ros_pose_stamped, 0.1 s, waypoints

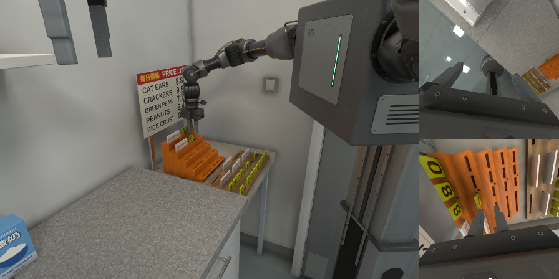R 463 -584 1000, 1 0 -100, -87 49 -1, 24. L 563 220 1422, 0 0 -100, 0 -100 0, 110. Base. Camera 405 584 1435, -2 -92 -38, -100 3 -2
right_pose: {position: {x: 0.4633, y: -0.5843, z: 0.9997}, orientation: {x: -0.507, y: 0.862, z: -0.002, w: 0.003}}
right_gripper: {position: 0.0238}
left_pose: {position: {x: 0.5634, y: 0.2198, z: 1.4223}, orientation: {x: -1.000, y: 0.000, z: 0.001, w: 0.000}}
left_gripper: {position: 0.1100}
base: {forward: 0.0000, left: 0.0000, turn_left: 0.000}

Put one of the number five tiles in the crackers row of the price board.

right_pose: {position: {x: 0.4092, y: -0.5053, z: 0.9821}, orientation: {x: -0.510, y: 0.860, z: 0.000, w: 0.002}}
left_pose: {position: {x: 0.5633, y: 0.2201, z: 1.4223}, orientation: {x: -1.000, y: -0.001, z: 0.000, w: 0.000}}
